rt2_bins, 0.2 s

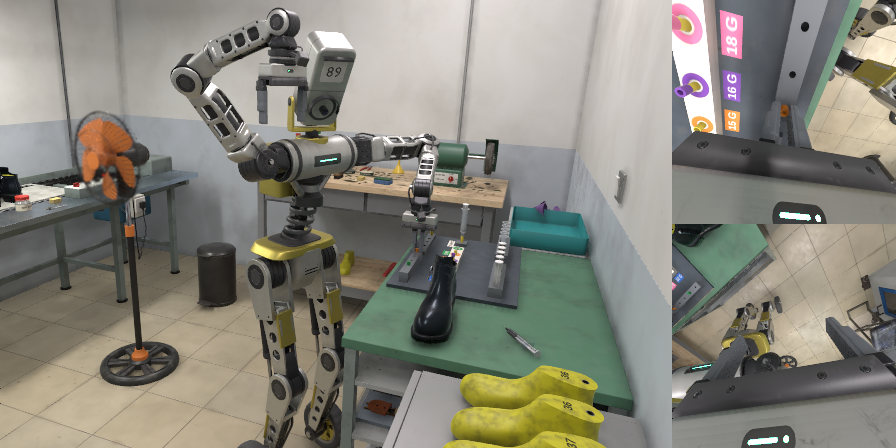R 251 -316 516, 0 0 -100, 0 -100 0, 110. L 284 276 61, 0 0 -100, -93 -36 0, 11. Base. Camera 1168 -1156 624, -63 72 -28, 74 67 4

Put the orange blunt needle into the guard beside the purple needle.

0 128 128 128 128 128 128 0 128 128 132 128 128 128 236 128 128 128
